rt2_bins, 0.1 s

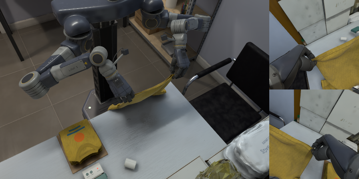R 418 -127 272, 1 30 -96, 100 5 3, 0, tips 17 49 120, 22 60 126, 4 54 124, -12 52 122, -28 54 109. L 417 131 272, 2 -30 -95, -100 4 -3, 0, tips 15 -46 122, 17 -58 126, 4 -54 124, -12 -51 122, -27 -53 109. Base. Camera 875 -441 1070, -48 36 -80, 52 85 7

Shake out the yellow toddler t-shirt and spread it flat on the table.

0 139 128 120 127 129 128 255 128 128 128 128 128 128 128 128 128 128 128 128 128 128 128 139 129 120 131 128 127 255 128 128 128 128 128 128 128 128 128 128 128 128 128 128 128 128 128 128
